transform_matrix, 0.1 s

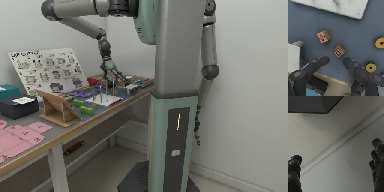R 151 -334 434, 1 -5 -100, 99 11 0, 126, tips 0 -75 145, 23 74 147, 0 74 147, -23 74 147. L 282 247 886, -12 -15 -98, 61 77 -20, 24, tips 0 22 145, 23 -103 129, 0 -20 146, -23 -99 132. Base. Camera -863 419 1207, 89 -31 -34, -32 -95 2
right matrix: -0.105 0.994 0.005 0.151 0.993 0.106 -0.053 -0.334 -0.053 0.000 -0.999 0.434; gripper: 0.126; thumb: 0.000 -0.075 0.145; index: 0.023 0.074 0.147; middle: 0.000 0.074 0.147; ring: -0.023 0.074 0.147
left matrix: -0.787 0.605 -0.121 0.282 0.617 0.771 -0.155 0.247 -0.001 -0.196 -0.981 0.886; gripper: 0.024; thumb: 0.000 0.022 0.145; index: 0.023 -0.103 0.129; middle: 0.000 -0.020 0.146; ring: -0.023 -0.099 0.132
base: 0.000 0.000 0.000

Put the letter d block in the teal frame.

right matrix: -0.106 0.994 0.005 0.150 0.993 0.106 -0.051 -0.333 -0.051 0.000 -0.999 0.434
left matrix: -0.493 0.854 -0.165 0.282 0.870 0.485 -0.088 0.246 0.005 -0.187 -0.982 0.886; thumb: 0.000 0.022 0.144; index: 0.023 -0.102 0.130; middle: 0.000 -0.020 0.147; ring: -0.023 -0.103 0.128
